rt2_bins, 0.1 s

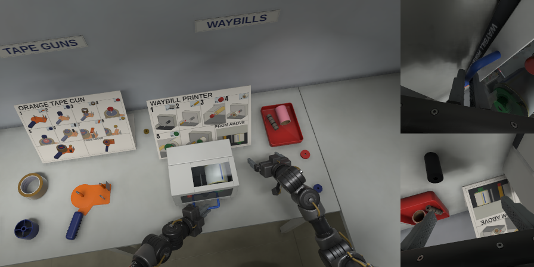R 613 -258 118, 71 0 -70, 13 98 13, 110. L 535 28 39, 30 -78 -56, 74 -18 65, 10. Camera 300 134 1293, 40 -16 -90, -40 -92 -2

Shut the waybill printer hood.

0 128 128 128 128 128 128 0 128 128 128 128 128 128 240
